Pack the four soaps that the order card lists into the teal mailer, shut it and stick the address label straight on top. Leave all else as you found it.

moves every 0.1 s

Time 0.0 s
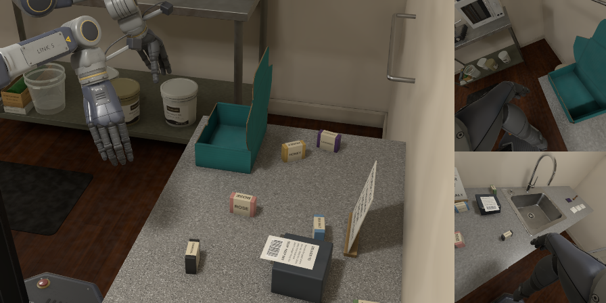C534 R441687536511597520531516406096t515488623i521606624m504606625r487607622l472604602e382628488 L455696628524592470484473405096t515512623i521394624m504394625r487393622l472396602e432651692

R499499500 L499499500
R499500499
R499502496
R498506491501500499500
R498510485502500498500
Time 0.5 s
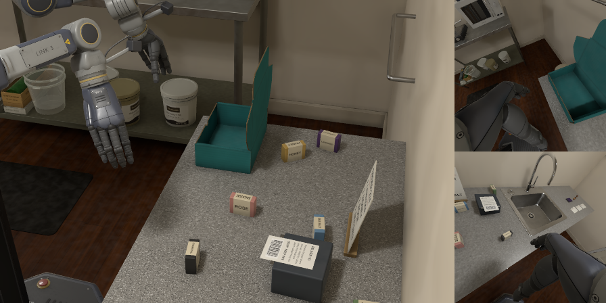C534 R441688534511597521531517406096t515488623i521606624m504606625r487607622l472604602e380629486 L455696628524593470485473405096t515512623i521394624m504394625r487393622l472396602e432651692

R497513479503499498500
R496516474504499497500
R494518471504499496500
R492519470504499495500 L498500500
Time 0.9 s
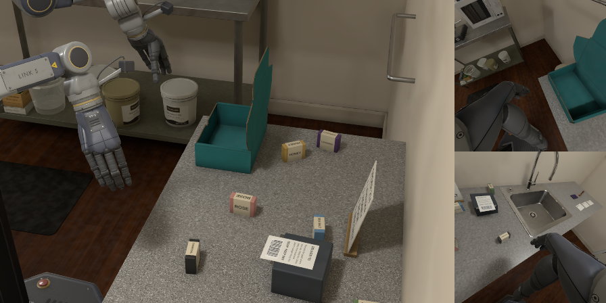C534 R440695523515595526533520408096t515488623i521606624m504606625r487607622l472604602e369635479 L455696628524593470484473405096t515512623i521394624m504394625r487393622l472396602e432651692

R490519469505498494500e456527482
R488517469504498492500e453531486
R485515471503498491500e450529491 Le501500498
R484512474503498490500e448529496
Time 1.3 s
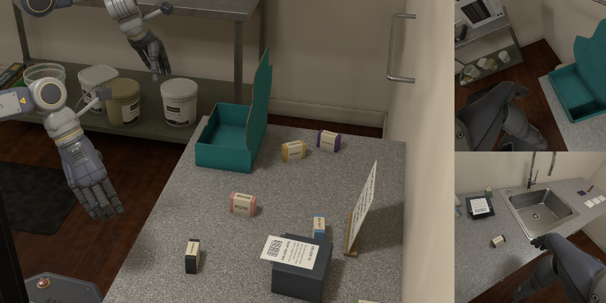C534 R435703510524591533539522410096t515488623i521606624m504606625r487607622l472604602e347648473 L455696628524593470484473405096t515512623i521394624m504394625r487393622l472396602e432651692

R485508476502498489500e448529501
R485505478501499488500e449526506
R485502481500499488500e451525510
R486498484498499488500e458524514
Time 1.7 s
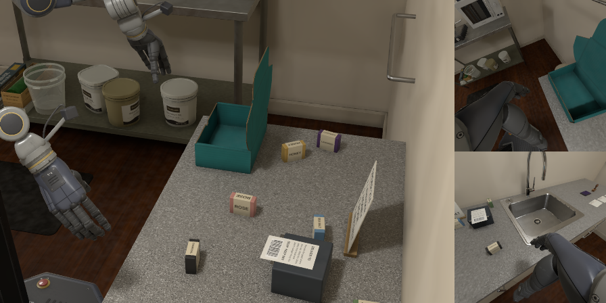C534 R429705500539585536544516412096t515488623i521606624m504606625r487607622l472604602e324660475 L454696628524593470484473405096t515512623i521394624m504394625r487393622l472396602e432651692

R487496487497500488500e463522516
R489494490497500489500e468519516
R490494491497500491500e475516516
R492494493497500493500e481514514
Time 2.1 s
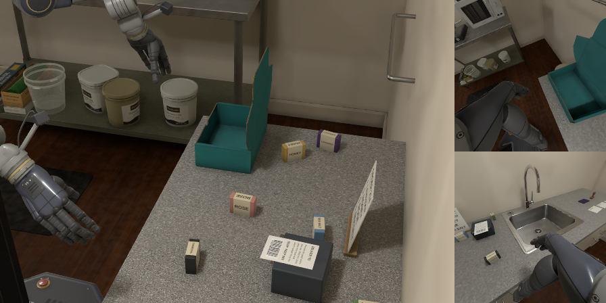C534 R425703495552579532547506412096t515488623i521606624m504606625r487607622l472604602e309668483 L454696628524593470484473405096t515512623i521394624m504394625r487393622l472396602e432651692

R494495496498500495500
R496497498499500497500
R498498499
hold
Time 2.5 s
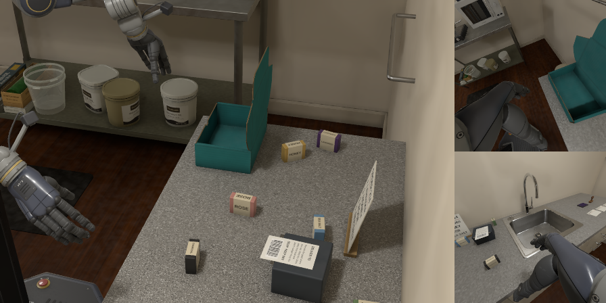C534 R424702493557577530547500412096t515488623i521606624m504606625r487607622l472604602e305671486 L455696628524593470484473405096t515512623i521394624m504394625r487393622l472396602e432651692

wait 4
R498499501
hold
hold
R499499501
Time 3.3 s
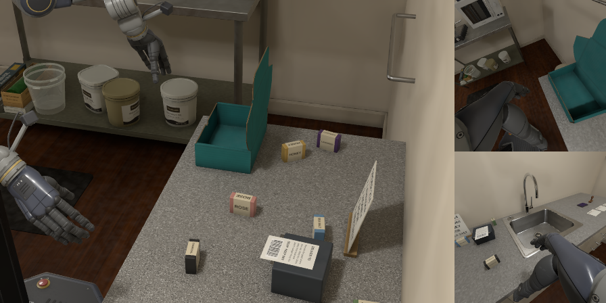C534 R423702493557577530547500412096t515488623i521606624m504606625r487607622l472604602e304670486 L455696628524593470484473405096t515512623i521394624m504394625r487393622l472396602e432651692

B505503505
B514508516
B526515528
B536522539
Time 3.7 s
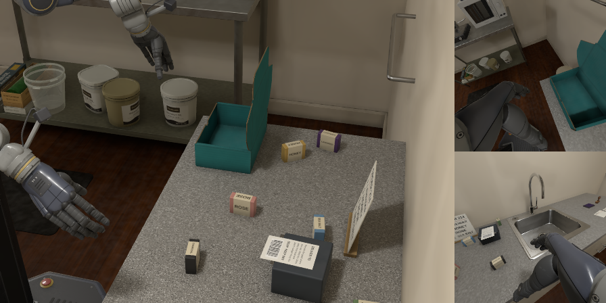C534 R433701498556576533551500414096t515488623i521606624m504606625r487607622l472604602e317670486 L458695634526592472489474404096t515512623i521394624m504394625r487393622l472396602e435651698

B543527547
B547530552
B549531554
B547530553
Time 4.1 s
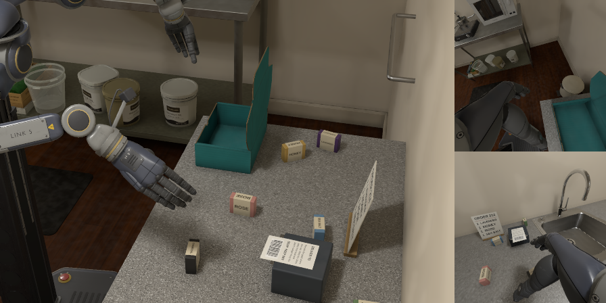C534 R470702519550577540562500422096t515488623i521606624m504606625r487607622l472604602e359670491 L476696658528593475502473404096t515512623i521394624m504394625r487393622l472396602e442651719

B542528548
B536523541
B528517531
B517510519
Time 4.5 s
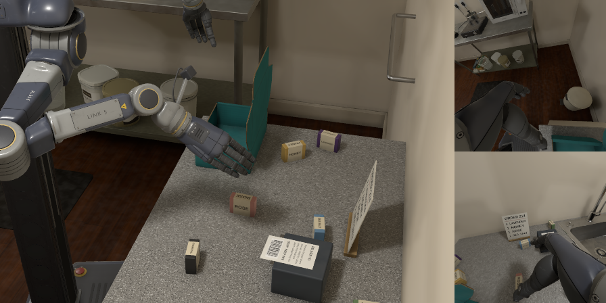C534 R502701547543577547573500432096t515488623i521606624m504606625r487607622l472604602e391670501 L487696685532593479517473405096t515512623i521394624m504394625r487393622l472396602e445651737

B506504507
hold
hold
hold
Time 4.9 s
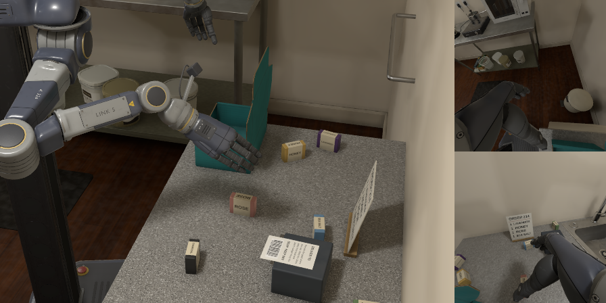C534 R503701548543577548574500433096t515488623i521606624m504606625r487607622l472604602e394670502 L487695686533592480517473405096t515512623i521394624m504394625r487393622l472396602e445651739

hold
hold
hold
hold
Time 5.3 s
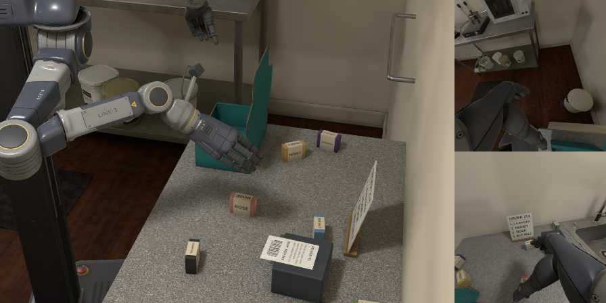C534 R505702549543577548574500433096t515488623i521606624m504606625r487607622l472604602e395670502 L488696687532593480518473405096t515512623i521394624m504394625r487393622l472396602e445651739

hold
hold
hold
Re500516506
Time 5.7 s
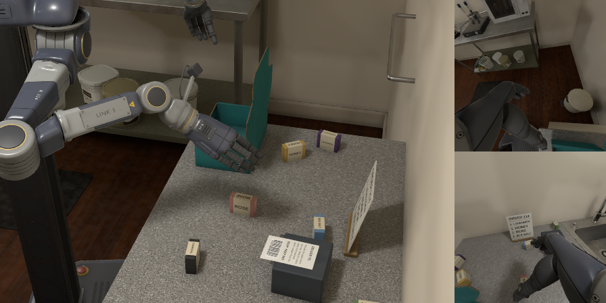C534 R504701548543577548574500433096t515488623i521606624m504606625r487607622l472604602e395670502 L487696687532593480518473405096t515512623i521394624m504394625r487393622l472396602e445651739

Re499531513
Re499534516
Re500533517
Re502532519
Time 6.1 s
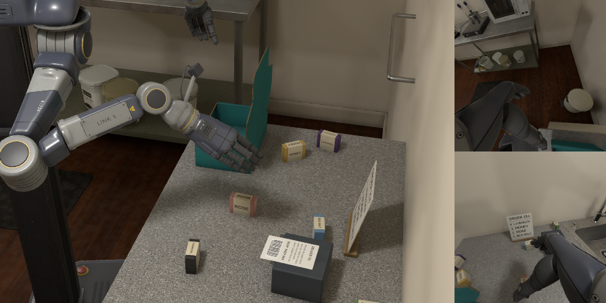C534 R504701549543577548574500433096t515488623i521606624m504606625r487607622l472604602e394684508 L488696687532593480518473405096t515512623i521394624m504394625r487393622l472396602e445651739

Re503531520
Re504529522
Re504520516
hold
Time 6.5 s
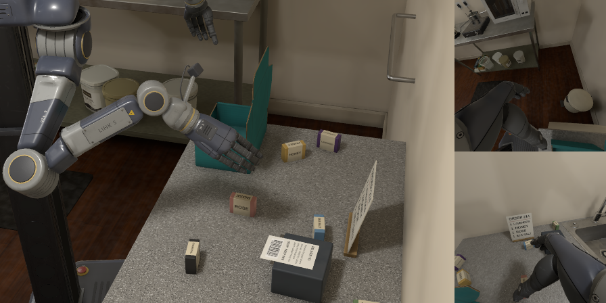C534 R504701549543577548574500433096t515488623i521606624m504606625r487607622l472604602e395696517 L488696687532593480518473405096t515512623i521394624m504394625r487393622l472396602e445651739

hold
R500500502500499500500t500501500i500499500m500499500r500499500
R509505510500494500500t500509501i500491501m500491500r500491500l500493504
R520510519500488500500t500507502i500496501m500496500r500493500l500495503
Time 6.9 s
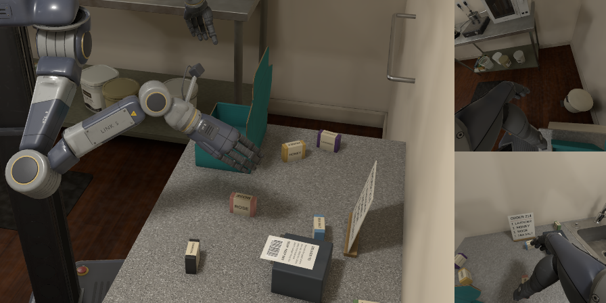C534 R506702551541577549577500436096t515491624i521602625m504604625r488604622l472603603e397696516 L487696687532593480518473405096t515512623i521394624m504394625r487393622l472396602e445651739

R527514526500484500500t500516503i500491502m500493500r500493500l500494503
R530515529500483500500t500503500i500496500m500495500
R531515530500482499500t500510501i500494501m500497500e538490493
R530515531499482499500t500495498i500501499m500498500r500499500e539488494
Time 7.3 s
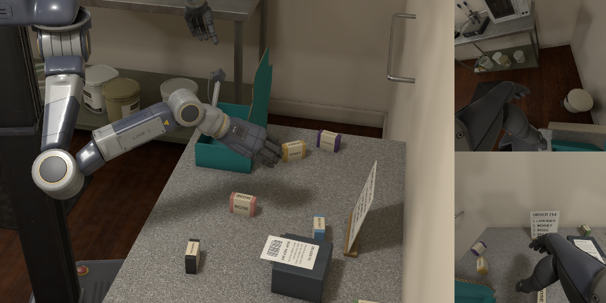C534 R519709563526577558591501458079t515501625i521594626m504596625r488597622l472597606e412693513 L488696687532593480518473405096t515512623i521394624m504394625r487393622l472396602e445651739

R527516532499482499500t500504500i500498500m500497500
R526516534500482499500t500514500i500492500m500494500
R524516536500482500500t500497500i500501500m500501500
R521516537500482500500t500492499
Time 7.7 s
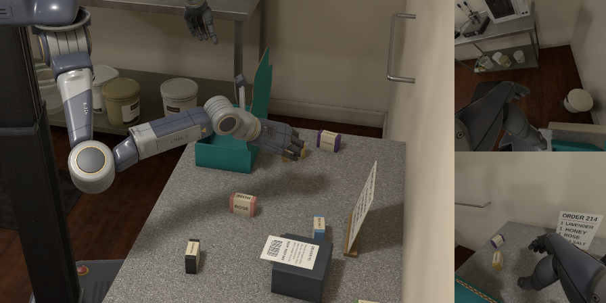C534 R531717578509577563599500485067t515509626i521590626m504593625r488597622l472597606e430689514 L488696687532593480518473405096t515512623i521394624m504394625r487393622l472396602e445651739

R519516539500481499500i500506499m500503500
R517516540500481499500
R515516541500482499500e538497525
R513516540499483499500
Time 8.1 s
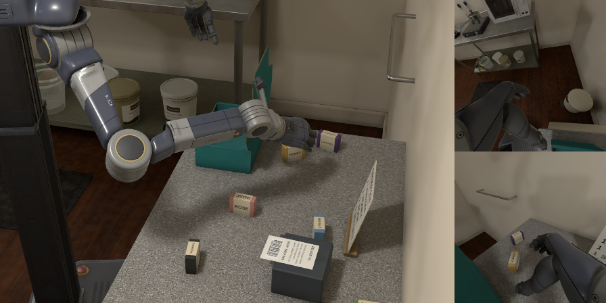C534 R539725596491577563599500515082t515498624i521596625m504596625r488597622l472597606e448688523 L488696687532593480518473405096t515512623i521394624m504394625r487393622l472396602e445651739

R511514535499485499500
R508511528500488500500
R504505515500494500500
R500500504
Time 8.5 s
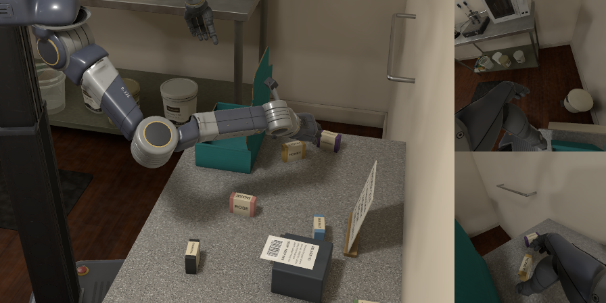C534 R543730608479578560595500532082t515498624i521596625m504596625r488597622l472597606e458687534 L488696687532593480518473405096t515512623i521394624m504394625r487393622l472396602e445651739

hold
hold
hold
R499500500
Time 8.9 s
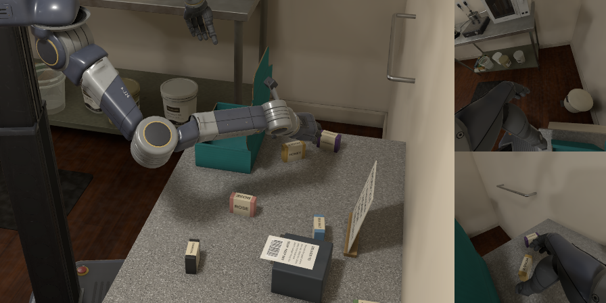C534 R542729608480578560595500532082t515498624i521596625m504596625r488597622l472597606e458687534 L488696687532593480518473405096t515512623i521394624m504394625r487393622l472396602e445651739

hold
R500500500
hold
hold
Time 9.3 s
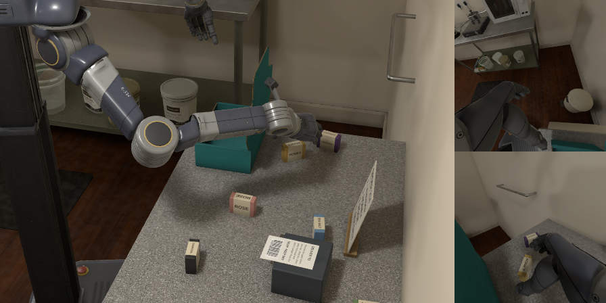C534 R543730608480578560595500532082t515498624i521596625m504596625r488597622l472597606e458687534 L488696687532593480518473405096t515512623i521394624m504394625r487393622l472396602e445651739

R502511506
R505523514500499500500
R505527516
R504525511
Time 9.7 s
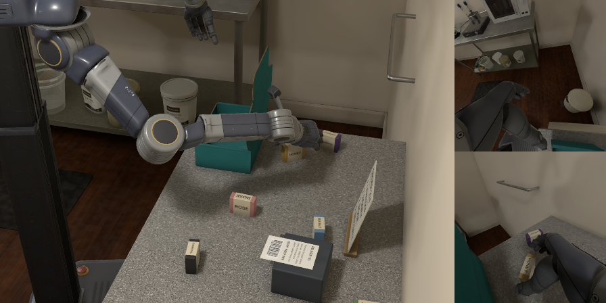C534 R545740613479578559594500533082t515498624i521596625m504596625r488597622l472597606e460690541 L488696687532593480518473405096t515512623i521394624m504394625r487393622l472396602e445651739

R502522505
R499518501e502503510
R498510500e502501505
hold
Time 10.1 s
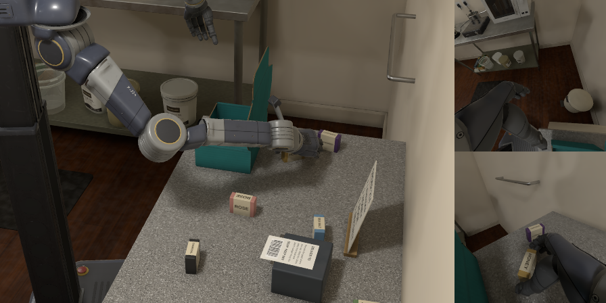C534 R546746614479578559595500533082t515498624i521596625m504596625r488597622l472597606e461692545 L488696687532593480518473405096t515512623i521394624m504394625r487393622l472396602e445651739

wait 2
R499499499
hold
Rt500508500i500491500m500492500r500492500l501496502
Rt500512500i500487500m500488500r500488500l501493503
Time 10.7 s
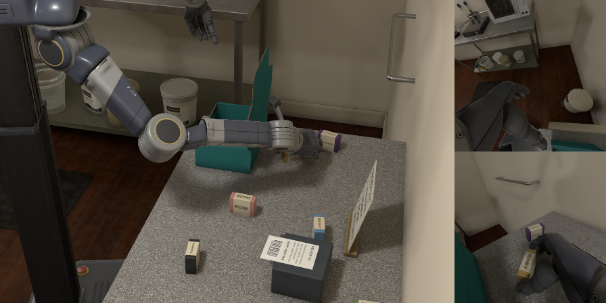C534 R546746614479578559595500532073t515502625i521591625m504591625r488592622l472595607e461692545 L488696687532593480518473405096t515512623i521394624m504394625r487393622l472396602e445651739

Rt500511500i500488500m500488500r500488500l500492503
Rt500510500i500495500m500494500r500490500l500489501
Rt500498500i500500501m500499500r500495500l500495500
Rt500504500i500497500r500496500l500495499
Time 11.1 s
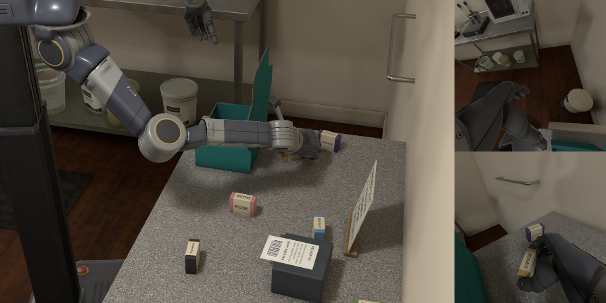C534 R546746614479578559595500532062t515507625i521585626m504585626r488580622l473584609e461692545 L488696687532593480518473405096t515512623i521394624m504394625r487393622l472396602e445651739

Rt500510500i500494500m500497500
Rt501515499i500492499m500496499r500499500
hold
Rt501514499i500491499m500495499r500499500l500498500
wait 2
Rr500499500
hold
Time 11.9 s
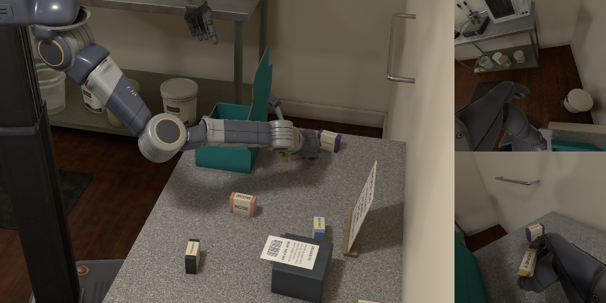C534 R546746614479578559595500533059t515510625i521584625m504584625r488578622l472580609e461692545 L488696687532593480518473405096t515512623i521394624m504394625r487393622l472396602e445651739

R499498500
R498497500
hold
R499499499
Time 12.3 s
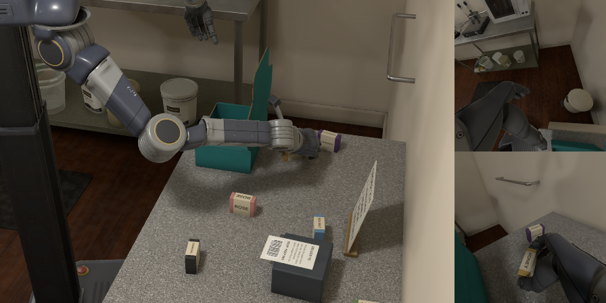C534 R545746614479578559595500532059t515510625i521584625m504584625r488578622l472580609e461692544 L488696687532593480518473405096t515512623i521394624m504394625r487393622l472396602e445651739

hold
R499496500
R498481500
R498465499
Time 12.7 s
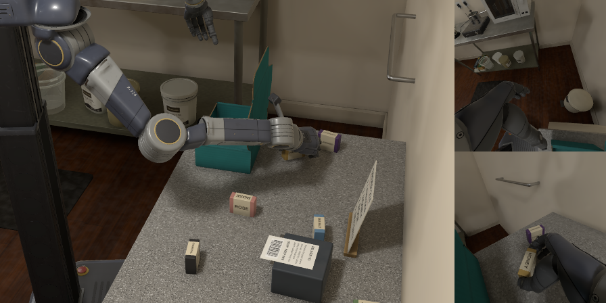C534 R545743614479578559595500533059t515510625i521584625m504584625r488578622l472580609e461691543 L488696687532593480518473405096t515512623i521394624m504394625r487393622l472396602e445651739

R497453495e503482481
R494448491500501500500e501479476
R490450483500503500500e495481473
R487453477501504500500e489484471
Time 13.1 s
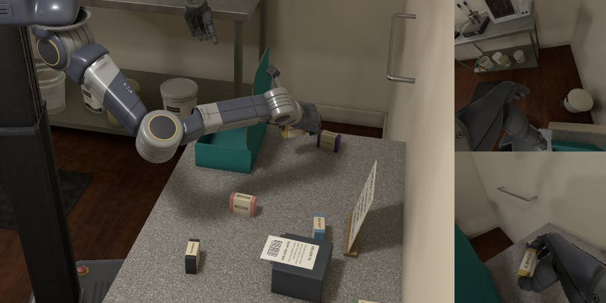C534 R543721610481578560595500530059t515510625i521584625m504584625r488578622l472580609e460683532 L488696687532593480518473405096t515512623i521394624m504394625r487393622l472396602e445651739

R485456473501504500500e486485471
R484458471500504500500e485485473
R484457471500505500500e484484475
R483457471500505501500e484483477
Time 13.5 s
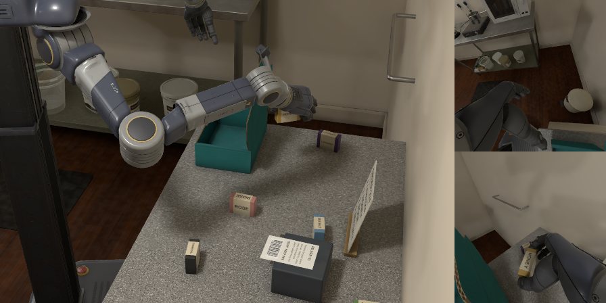C534 R537702598486578561597499523059t515510625i521584625m504584625r488578622l472580609e452676519 L488696687532593480518473405096t515512623i521394624m504394625r487393622l472396602e445651739

R482457472500505501500e484482479
R481456475500505500500e483481480
R477455481500505500500e483480481
R472456490501506500500e483480483
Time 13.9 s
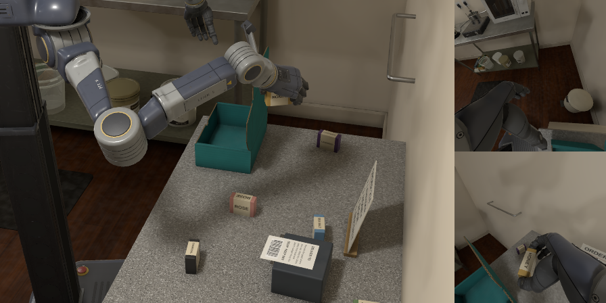C534 R529683587491578562599500514059t515510625i521584625m504584625r488578622l472580609e444668510 L488696687532593480518473405096t515512623i521394624m504394625r487393622l472396602e445651739

R467460503501507500500e486477486
R463465515500507500500
R462473526500506500500
R464479535500506501500
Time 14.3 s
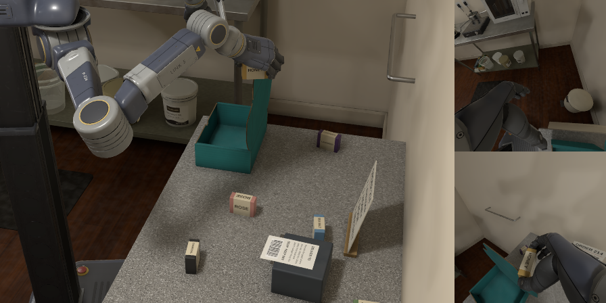C534 R513667592499578563600499503059t515510625i521584625m504584625r488578622l472580609e438658504 L488696687532593480518473405096t515512623i521394624m504394625r487393622l472396602e445651739

R466486540500506501500e515475505
R467492543501505500500e519475508
R470499545501505500500
R474507545501506501500
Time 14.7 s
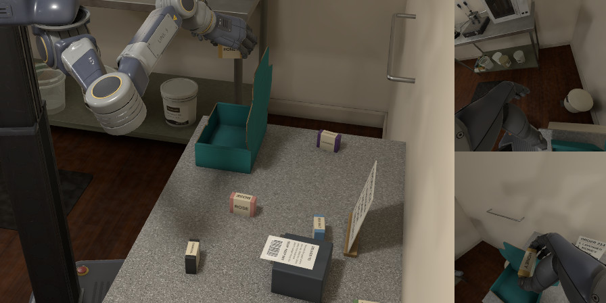C534 R500664611504578563600499495059t515510625i521584625m504584625r488578622l472580609e447647508 L488696687532593480518473405096t515512623i521394624m504394625r487393622l472396602e445651739

R481519543501507501500
R489530540500508500500e542496537
R497538534500507500500e537507539
R504543528500506500500e529519535 Le500501500
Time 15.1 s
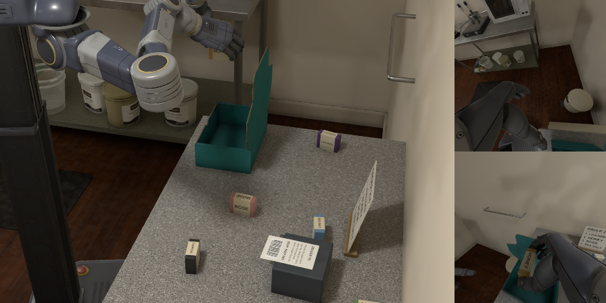C534 R495677629510578562599500484059t515510625i521584625m504584625r488578622l472580609e465646524 L488696687532593480518473405096t515512623i521394624m504394625r487393622l472396602e445651739

R508546522501506500500e520526529
R510546518501506500500e514530526
R512547517500505500500e511529525
R513548517500505500500e508530525
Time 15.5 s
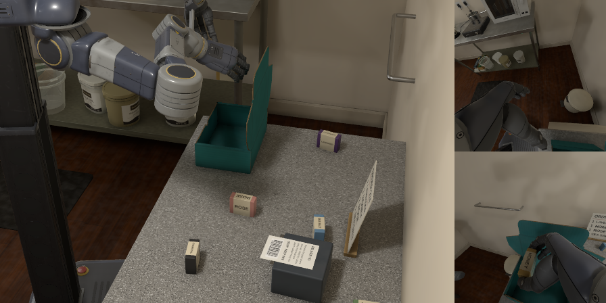C534 R500698638515578561597500476059t515510625i521584625m504584625r488578622l472580609e473658536 L488696687532593480518473405096t515512623i521394624m504394625r487393622l472396602e445651739

R513546517500506500500e505531525
R512545517500505500500e503528525
R510539514500504500500e501523522
R507531510500504500500e500518518
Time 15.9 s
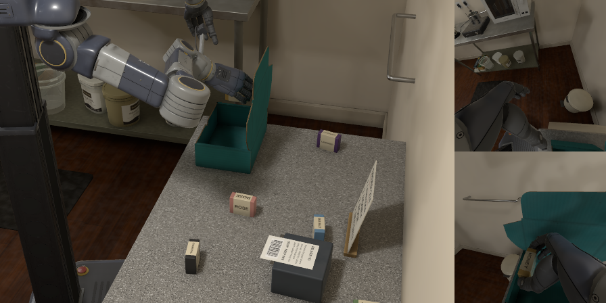C534 R506718646519578560595500469059t515510625i521584625m504584625r488578622l472580609e474670547 L488696687532593480518473405096t515512623i521394624m504394625r487393622l472396602e445651739

R503516505
R500504501
hold
hold
